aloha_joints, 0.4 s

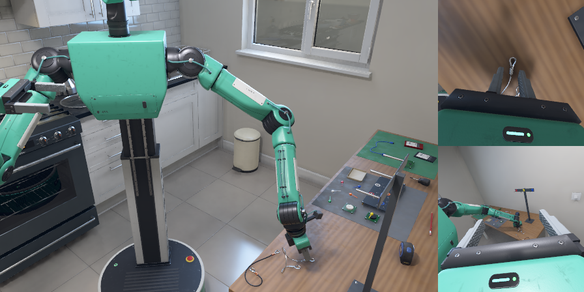R joints 40 25 -6 119 -74 76 -20, 500 -108 1473, 4 100 -7, 100 -4 -9, 110. L joints 22 57 -52 70 42 -63 -70, 477 635 837, -1 37 -93, 100 1 -1, 30. Torso joints 884. Camera 1357 222 1769, -88 9 -47, 11 99 0
[0.377, 1.003, -0.900, 1.225, 0.734, -1.106, -1.220, 0.27, 0.690, 0.440, -0.106, 2.082, -1.290, 1.324, -0.344, 1.00, 0.884]

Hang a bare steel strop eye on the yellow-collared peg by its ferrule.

[0.376, 0.997, -0.901, 1.217, 0.725, -1.098, -1.217, 0.27, 0.690, 0.440, -0.106, 2.082, -1.289, 1.324, -0.345, 1.00, 0.885]
